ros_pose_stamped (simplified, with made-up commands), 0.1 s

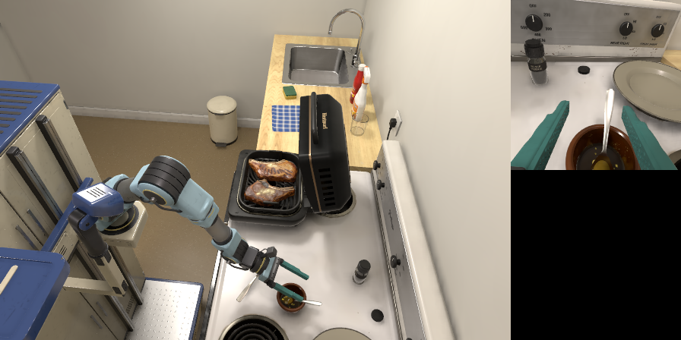R 0 -780 103, -22 -89 -39, -97 23 2, 66. Camera -516 -683 1144, 70 7 -71, 11 -99 0
pose: {position: {x: -0.0003, y: -0.7800, z: 0.1035}, orientation: {x: 0.523, y: -0.650, z: 0.335, w: 0.438}}
gripper: {position: 0.0658}

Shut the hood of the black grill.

pose: {position: {x: 0.0217, y: -0.7824, z: 0.1405}, orientation: {x: 0.572, y: -0.634, z: 0.302, w: 0.424}}
